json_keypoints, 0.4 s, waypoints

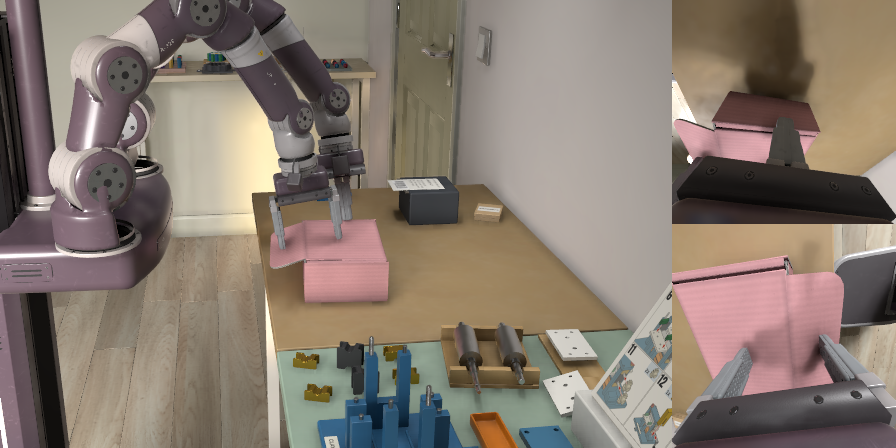R 400 4 85, 14 -2 -99, -99 -5 -14, 94. L 480 120 86, 13 -27 -96, 99 1 13, 0. Base. Camera 302 -1457 646, 9 93 -34, 100 -10 1
{"right": {"points": [382.5, 6.6, 204.1, 455.8, 7.1, 93.4, 343.3, 1.2, 77.4]}, "left": {"points": [464.6, 152.1, 200.3, 489.6, 120.0, 86.9, 469.7, 119.8, 84.4]}, "base": [0.0, 0.0, 0.000]}

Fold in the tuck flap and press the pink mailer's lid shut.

{"right": {"points": [346.3, 19.6, 188.6, 439.8, 21.5, 94.3, 332.3, 19.5, 56.5]}, "left": {"points": [462.9, 150.0, 186.6, 486.5, 118.9, 72.7, 466.6, 118.7, 70.4]}}
